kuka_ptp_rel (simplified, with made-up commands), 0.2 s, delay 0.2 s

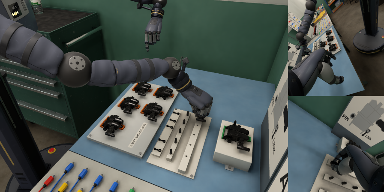R joints 56 5 -58 39 8 -56 74, 743 -136 24, 12 3 -99, 87 -48 9, 2, tips 15 33 124, 16 56 126, 7 44 65, -10 41 58, -21 41 53. L joints 75 42 -89 53 123 -84 -106, 571 296 121, 0 0 -100, 35 94 0, 45, tips 15 -6 124, 15 -88 126, 6 -44 74, -10 -40 66, -22 -39 60. Torso joints 768. Base. Camera 533 -740 552, 0 81 -59, 100 -1 -2

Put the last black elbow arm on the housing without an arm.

R: PTP_REL {A1 -1.66, A2 1.69, A3 -0.40, A4 9.70, A5 -0.72, A6 -6.64, A7 2.70}
R: GRIP(0.0)
R: SET_thumb({thumb_x 0.1, thumb_y 1.8, thumb_z -0.2})
R: SET_middle({middle_x 0.1, middle_y 1.1, middle_z -0.5})
R: SET_ring({ring_x 0.4, ring_y 1.7, ring_z -0.6})
L: PTP_REL {A1 -0.08, A2 -0.08, A3 0.01, A4 -0.24, A5 0.03, A6 -0.03, A7 -0.18}
L: GRIP(45.0)
